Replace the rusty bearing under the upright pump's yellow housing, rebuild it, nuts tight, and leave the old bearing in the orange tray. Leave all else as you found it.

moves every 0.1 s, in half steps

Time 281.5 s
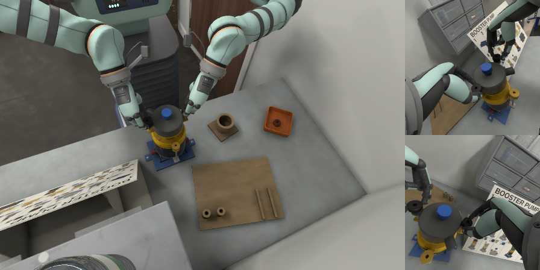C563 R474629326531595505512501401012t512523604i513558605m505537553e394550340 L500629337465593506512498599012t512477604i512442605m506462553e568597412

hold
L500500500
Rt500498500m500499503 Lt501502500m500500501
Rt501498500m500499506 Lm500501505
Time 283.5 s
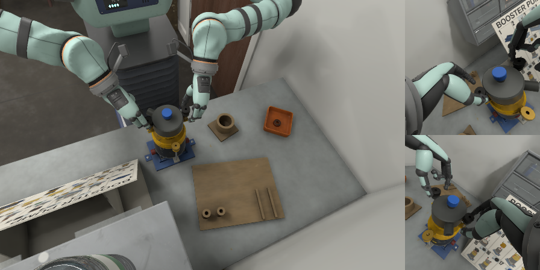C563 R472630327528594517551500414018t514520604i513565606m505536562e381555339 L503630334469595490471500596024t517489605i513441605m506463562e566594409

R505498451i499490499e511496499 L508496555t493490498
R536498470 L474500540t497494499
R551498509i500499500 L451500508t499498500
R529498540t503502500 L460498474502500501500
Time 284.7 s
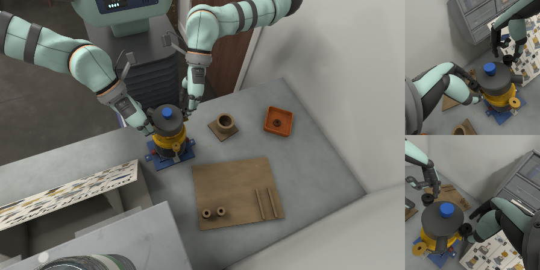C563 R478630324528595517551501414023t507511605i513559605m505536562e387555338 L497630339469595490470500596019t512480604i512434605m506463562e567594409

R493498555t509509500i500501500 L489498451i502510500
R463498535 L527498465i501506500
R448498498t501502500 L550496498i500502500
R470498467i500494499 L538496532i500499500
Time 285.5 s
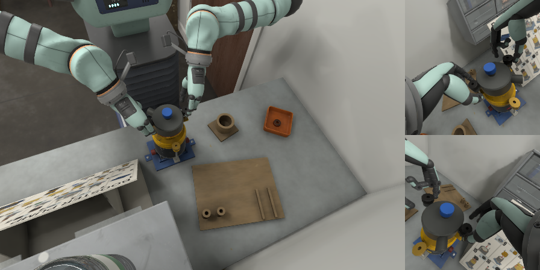C563 R478630324528595517551501414024t507511605i513559605m505536562e387555338 L497630339469595490470500596019t512480604i512434606m506463562e567594409

R493498555t509509500 L489498451t501500500i502510499
R463498535t504506499 L525498464i501506499
R448498498t501502500 L550498498i500502500
R469498468 L541496532
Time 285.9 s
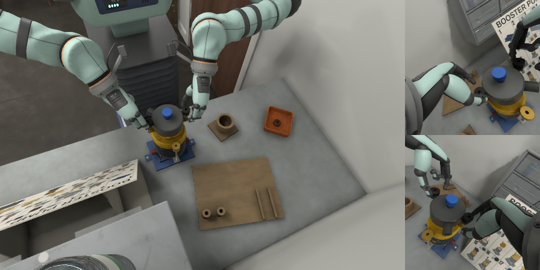C563 R471630327529594517551500414018t514520604i513565606m505536562e381555339 L503631334469595490470500596023t517488605i513442605m506463562e566595409

R507498452t499499500i500489499 L508496555t493491499i499499500
R538498471i500496500e543496493 L474498540i500499500
R551498509i500499500 L451498505t499498500i500499500
R529498540i500501500 L458498473
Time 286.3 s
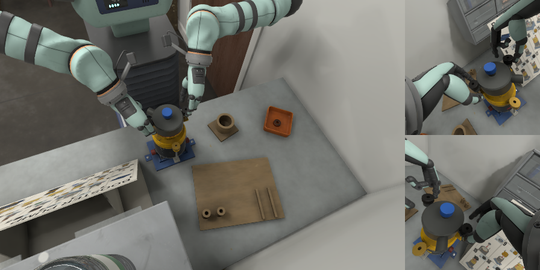C563 R478631324528595517551501414023t508511604i513558605m505536562e387554338 L498630339469595490470500596019t512480604i512434606m506463562e567594409

R493498555t509510500 L489498451t501500500i502510499
R463496535t504506500 L524498466i501507499
R447498500t501502500 L550498498i500502500
R469500468i500493499 L540498531i500500501
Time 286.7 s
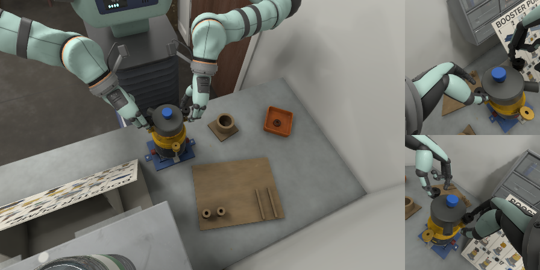C563 R471631327529594517551500414019t513520604i513566606m505536562e382555339 L503631334469595490471500596022t520488605i513442605m506463562e566595409

R505498451i499488499e514498498 L510496556t492492499i500498500
R539498469i500496499 L475498542t494494499i500499500
R554498509 L452498506t499498500
R526498525i500501500 L465498486
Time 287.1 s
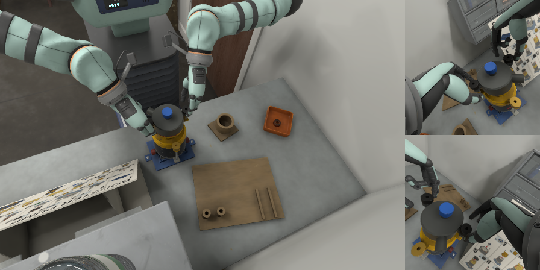C563 R478631323528595517551501414023t502512604i513558605m505536562e387554338 L498631339469595490470500595019t512480604i511433606m506463562e567594410

R486498525t513508501 L500498480t501501500i502510499
R477496517t514509501 L520496487i501508499
R490496510t506505500 Li500503500
Rt500501500 L503498502i500500501
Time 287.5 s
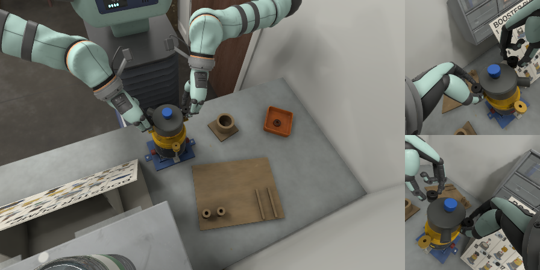C563 R475631326528594517551500414014t515521605i513559605m505536562e385555338 L501630337469595490471500596016t513481604i513442605m506463562e567594409

hold
Li500499500
hold
Rt499499500
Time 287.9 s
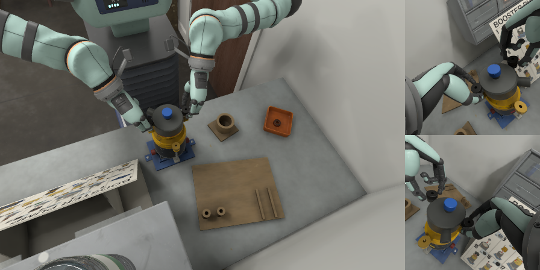C563 R475631325528594517551500414015t514520605i513559605m505536562e385555338 L501631336469595490471500596016t513481604i513441605m506463562e567594409

R496496502 L498498503
hold
hold
R508498506 L490496497
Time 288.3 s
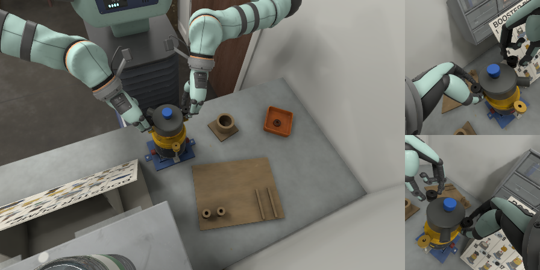C563 R475631325528594517551500414016t513519605i513559605m505536562e384555338 L500631336469595490471500596016t513481604i513441605m506463562e566594409

R513498513 L483496492
R506498522 L489498481
R494498531 L498496473
R470496510 L523496490
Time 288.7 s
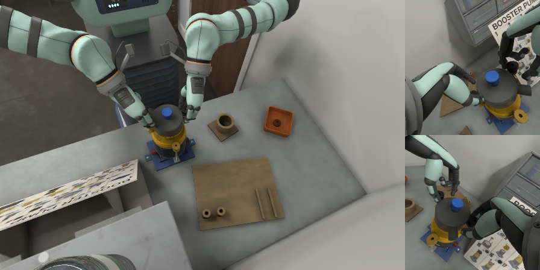C563 R475631329528594516551500414019t513519605i513566606m505536562e386554338 L499631332469595491471500596021t513486605i513441605m506463562e564595406

R458498483500498500500 L545498514t501496500
R480500457499492502500i499490499 L528496542498492499500t496492499
R517498452500486500500i499489499e522496497 L496496558498484499500t492490499
R543498483500484500500i500497500 L464498530500482500500
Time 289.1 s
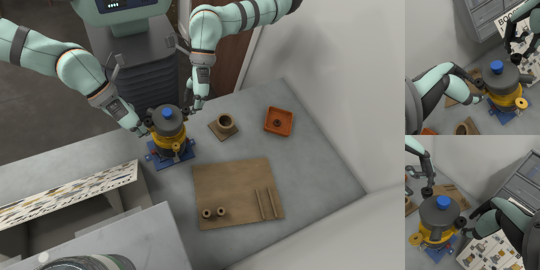C563 R474631321527595519557500418017t512518605i513558605m505536562e383555339 L502631340470595487463501593017t513480604i512437606m506463562e568594411

R548496519500482500500i500501500 L451498495502482501500t499499500
R512496527500482500500i500502500 L477498485502484501500t500501500
R478498519500484497500t512508500i500501500 L515498487500484500500i502509499
R479496511498490499500t510508500 L522496494i501506499
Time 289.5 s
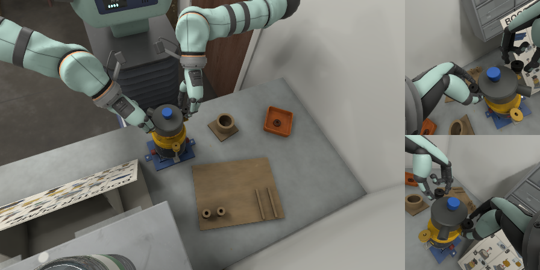C563 R475631325525595522567499426017t513518605i513559605m505536562e384554339 L500631336471594484452500588015t512480604i513441605m506463562e564593405

Rt503503500 L510496500i500502500
Rt499500500 Li500499500
R499500502
Li500499500
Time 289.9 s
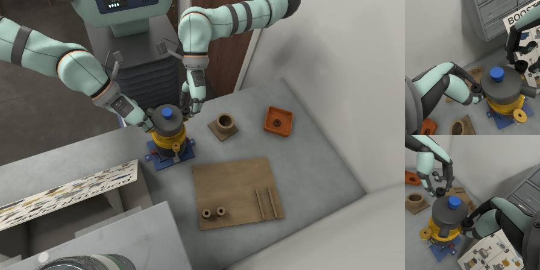C563 R475631325524595522568500427015t513520604i513559605m505536562e383554339 L500631336471594484452500588016t512480604i513441605m506463562e564593406

Rt499503500i500498500 Lt501498500i500502500
Rt500505500i500495500 L499496504t501496500i500503500
R500496503t500505500 Li500504500
Rt500504500i500497500 Lt500496500i500503500
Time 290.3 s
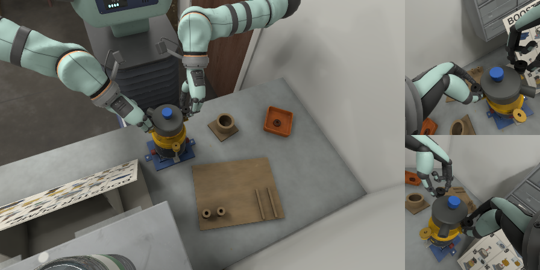C563 R475631325524595522568500427011t513523605i513557606m505536562e383554339 L500631337471594484452500588011t513477604i513443605m506463562e564592406

Rt500501500 Lt500497500i500499500
Rt501514496i502486496m500500499 Lt500494499i500506499
Rt503527489i505473489m500500497 Lt502481493i503520493m500500498
Rt504534482i506466481 Lt503469486i505531485m500500497
Ri507467482m500500497 Lt504467484i506532483
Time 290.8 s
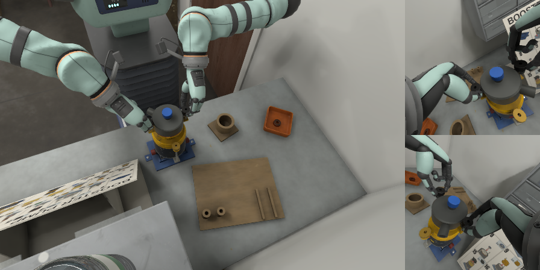C563 R475631325524595521568500426007t513526604i513554605m505537560e383554339 L500631337471594484452500588008t513475604i514446605m506463560e564593406

Rt504534483i507466482m500500497 Lt505467483i506533482m500500497
L500496503t505467483i506532483m500500497
Rt504533483m500500497 Li506532483
Rt504531485i506469485 Lm500500497
Rt503529487i505472487m500500497
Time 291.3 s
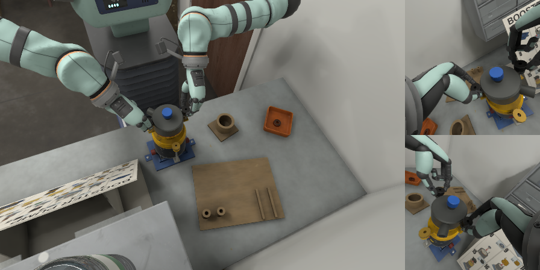C563 R475631325524595521568500426007t513526604i513554605m506537556e383554339 L500631337471594484452500588007t512475604i513446605m506463556e564592406

R501496506500502500500t503527488i505474488 L500496503500502500500t505468484i506531484m500500498
R501496506502516501500t503525490i505475489m500500498 L502496501500514500500t505469485m500500498
R501496506500530500500t503523491i504476490m500501498 L502496501500528500500i506530485
R501496506500534500500t503522492i504477491 L502496501500536500500
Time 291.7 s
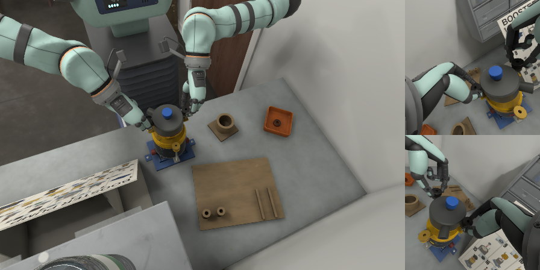C563 R475631325526595519559500419007t511526604i513554605m506537554e384554339 L500631337470595488462500592008t514475604i513446605m506463554e565594408

R499496504500536500500t505521492i504479492 L500496500500538500500t503470486i506529486m500499499
R499496504500538500500 L500496500500536500500t501470486
R501496506498534499500t507524490i501476489 L499496502499534502500
R501496506498520499500t509527488i502472486 L499496502499522502500t498471486i505528487
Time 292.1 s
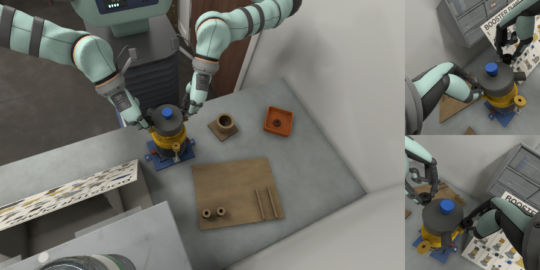C563 R475631325530595512535500406007t508526603i515554605m506538553e387554338 L501631336468595496488500599008t517475604i513446605m506462553e568596411

Rt510528487i503471485
R499498502500502500500t512527488i506473487
Rt512526489i505474488
Rt509520493i503480492 Lt498478491i503522491
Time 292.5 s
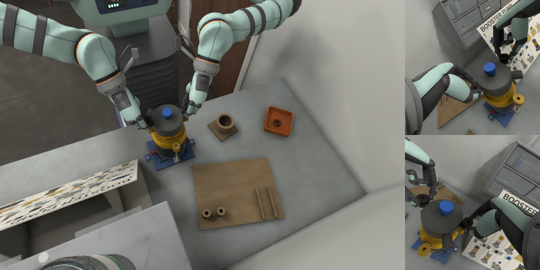C563 R475631325531594511532500405006t508527603i513554605m506538553e388554338 L500631336467595497492500600008t516474604i514446605m506462553e568596412

Rt502507498i501493498 Lt500492498i501508498
Rt499500500i501500500 Lt501501500i499499500
Rt499499500i500501500 Lt501502500i498498500
Rt500499500i500502500 Lt500502500i499498500
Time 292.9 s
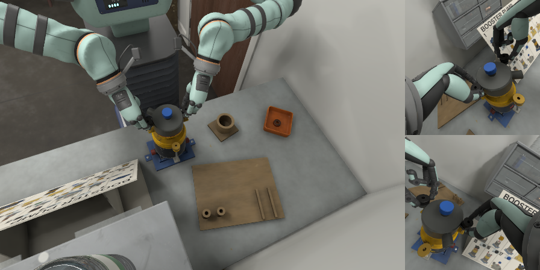C563 R475631325531594511532500405009t507525604i513556605m506538553e388554338 L500631336467594497492500600011t517477604i514444605m506462553e568596411

Rt501498500i500502500 Lt500502500i499498500
Rt502493500i500505500m500500501 L499496502t499507500i499495500m500500501
Rt504486500i500511500m500499505 Lt498512500i499488500m500501505
Rt504483500i499515500 Lt497516500i499483500m500502506
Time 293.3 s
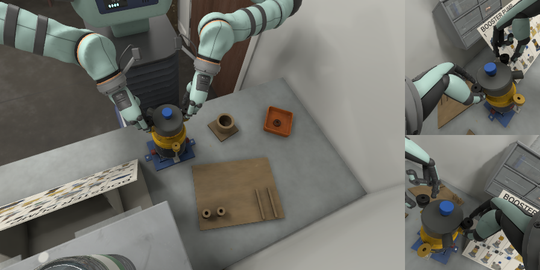C563 R475631325531595510532500405022t509516604i513564606m506537555e388554338 L501631336467594497492500600023t516485604i513436605m506463555e568596411

Rt504482501i500518500m500500505 Lt497518500i500481500m500501506
Rt502485501i499515500m500500505 Lt497515500i499486500m499500505
Ri500509500m500500505 Li500493500
Rt501495500
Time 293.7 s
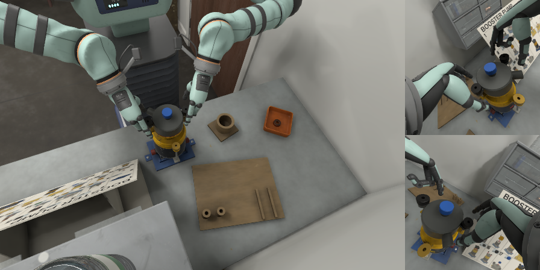C563 R475631325531595510532500405047t512499605i513581606m506537561e388554338 L500631336467594497492500600047t513501605i513420606m505464561e568596411

Lm500500501
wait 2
R498494503 L499494502
R498478503 L499478504
R496462502 L502462507
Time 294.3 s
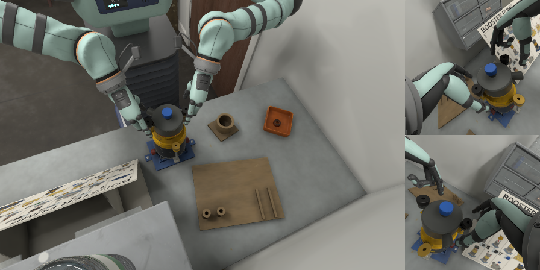C563 R475629325531595510532500405048t513498605i513581606m506537562e388553339 L501629336467594497492500600048t513502604i513420606m505464562e568595411

R479452501e474472520 L512454517
R458450503 L524450531
R440448502 L537448546
R430448502 L547448554
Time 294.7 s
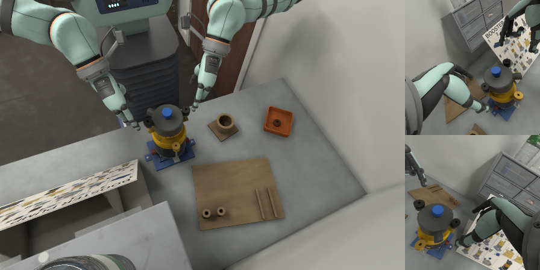C563 R467619325531594510532500405048t513498605i513581606m506537562e377547344 L506619343467594497491500600048t513502604i513420606m505464562e572588419

R426450501 L550450556
R426454501 L548452555
R442462500 L539462545
R460472499 L527472531
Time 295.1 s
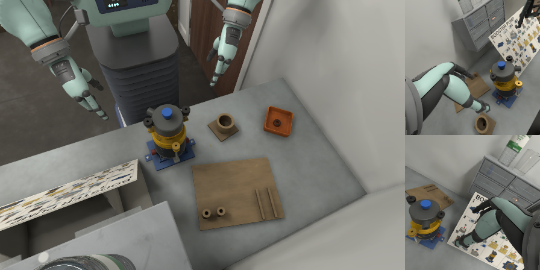C563 R452609325532594510532500405048t513498605i513581606m506537562e359548353 L516609354467594496491501600048t513502604i513420606m505464562e577581434

R480486500 L516484515
R494494501
R499498502
hold
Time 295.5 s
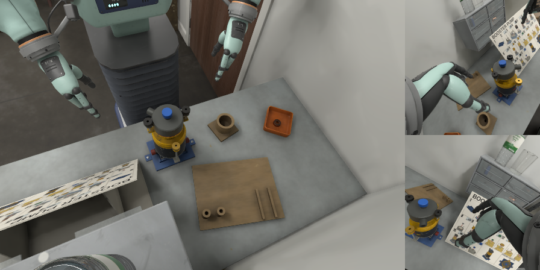C563 R449607325531594510532500405048t513498605i513581606m506537562e356549355 L518607355467594497492500600048t513502604i513420606m505464562e577580437

L498498503
hold
hold
R500496503
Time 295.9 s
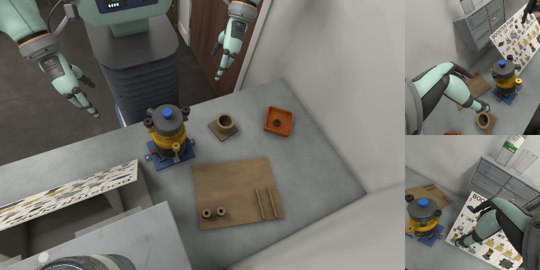C563 R449607325531595510532500405048t513498605i513581606m506537562e356549355 L518607356467594497492500600048t513502604i513420606m505464562e577580437

hold
hold
hold
hold
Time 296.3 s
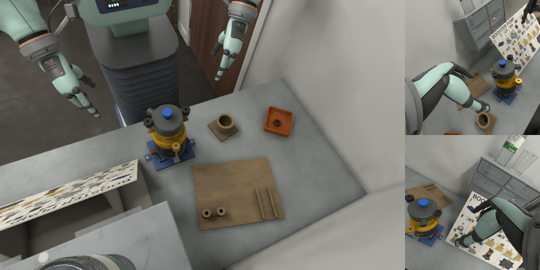C563 R449607325531595510532500405048t513498605i513581606m506537562e356549355 L518608355467594497492500600048t513502604i513420606m505464562e577580437

hold
hold
hold
hold
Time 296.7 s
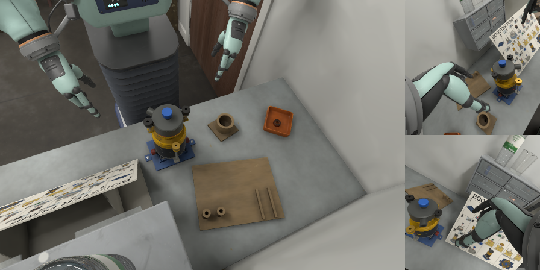C563 R449607325531595510532500405048t513498605i513581606m506537562e356549355 L518607356467594497492500600048t513502604i513420606m505464562e577580437

done
